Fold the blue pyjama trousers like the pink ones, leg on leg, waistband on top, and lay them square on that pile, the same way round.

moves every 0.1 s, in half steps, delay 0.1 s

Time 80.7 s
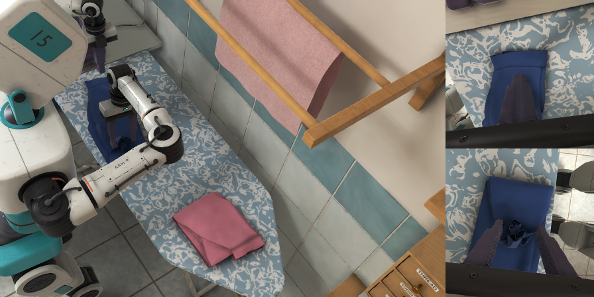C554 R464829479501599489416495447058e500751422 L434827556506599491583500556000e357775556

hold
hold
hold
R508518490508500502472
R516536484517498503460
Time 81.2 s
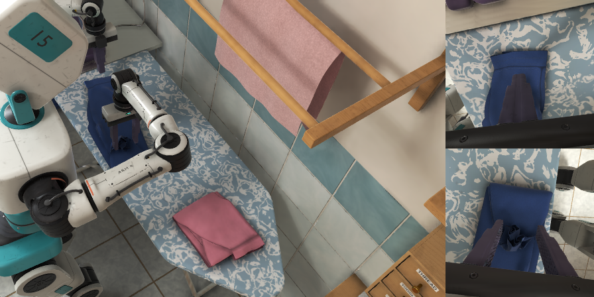C554 R465829478499600493415496447058e503752418 L434827557506599491583500556000e357775556

R515542485519500504460
R507542495516500504460
R500536504513500505471
R493526512510500506500
R488514518
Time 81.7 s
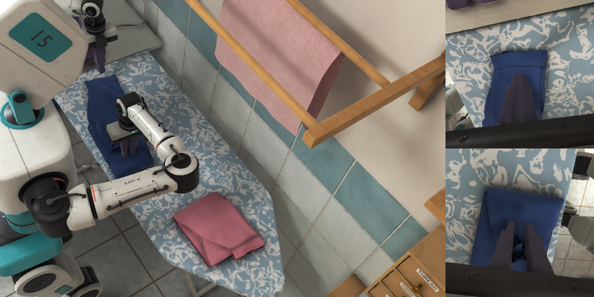C554 R466840477495600507416500446017e509759409 L434827556506599491583500556000e357775556

R485506523
R483500527499500502500
R482500524
R483500523499500502500
R484500525e485496526
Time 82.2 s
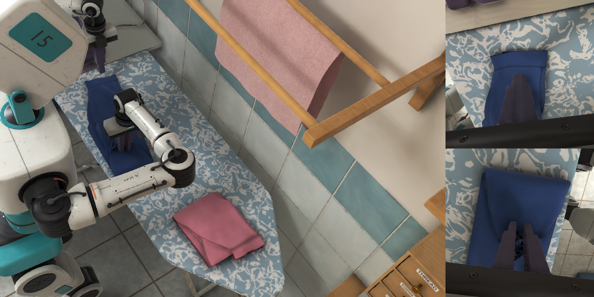C554 R462840484493600507416498446012e505761416 L434827556505599491583500556000e357775556

R484500525
R484500525499500502500
R484500525
R485500523
R485500523
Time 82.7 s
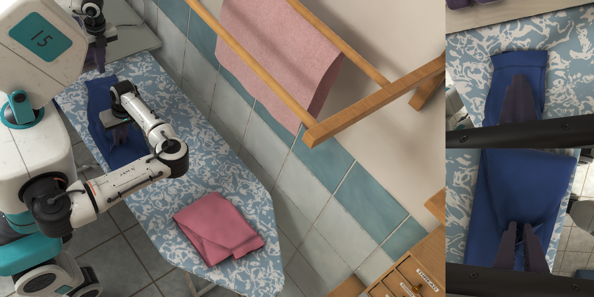C554 R457840491492600506416497446012e501761423 L434827556505599491583500556000e357775556

R484500525499500502500
R484500525
R484502525
R482500524501500503500
R483498523
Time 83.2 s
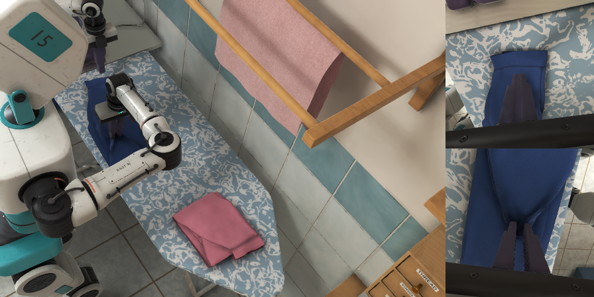C554 R453841497491599505416495446012e496762429 L434827556505599491583500556000e357775556

R487488520
R491476516
R501462503
R509450489e510464487
R520444468501500498500
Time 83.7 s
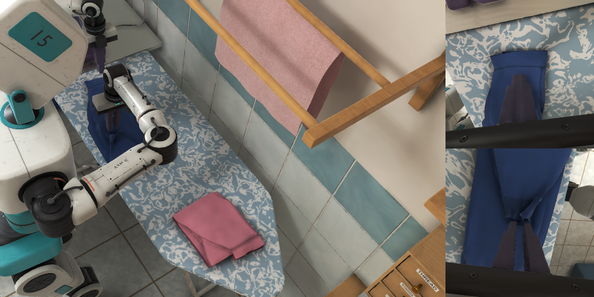C554 R451832499490599506416495446012e495758431 L434827557505599491583500556000e357776556

R533446450502500497500
R541462434503500495500
R542482432503500495500
R526494457
R509498484498500499500
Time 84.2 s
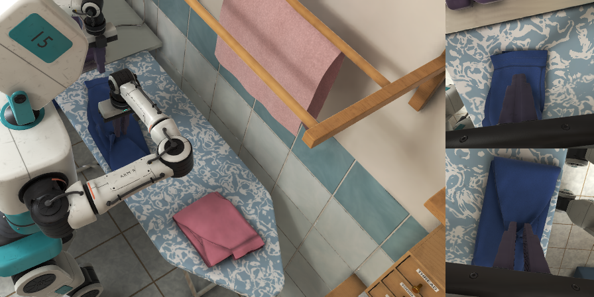C554 R461824485494599509416500446012e505752416 L434827556506599491583500556000e357776556

hold
hold
R508500490499506502503 L500500500502508501510
R516498479498514503506 L500502500502516501508
R520496472498518503500 L500504500502522501500
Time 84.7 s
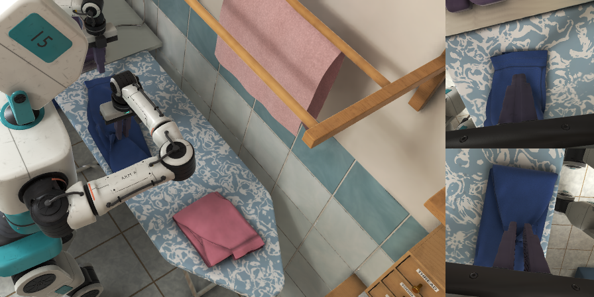C554 R463823482494600508413498451012e506752413 L434828557505600492586500551000e358776556

R522496469497520505510 L500504500502524501510
R523496467497524505500 L499504502502526501500
R525496464495524504504e515492460 L499504502502528501508
R529496461494526506500e514494458 L498506499502530501500
R530496459496528507504e516496447 L498508499503532499511
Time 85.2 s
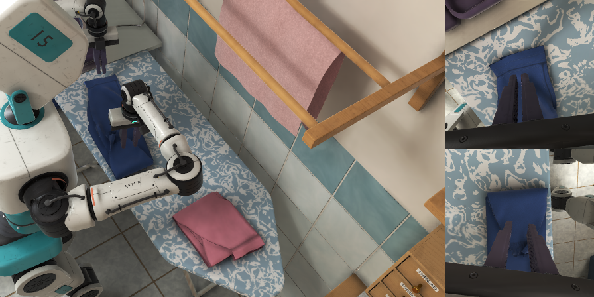C554 R469822473491599507404493472026e511751402 L434829557502600492596500527014e359776556

R531498458496528507500 L498508499503534499500
R532496456496528507504 L497506501502534501503
R533496454496530507500 L497506501502534501500
R534498452495532509505 L500508500502534501503
R533498450497532510500 L500508500503536499500
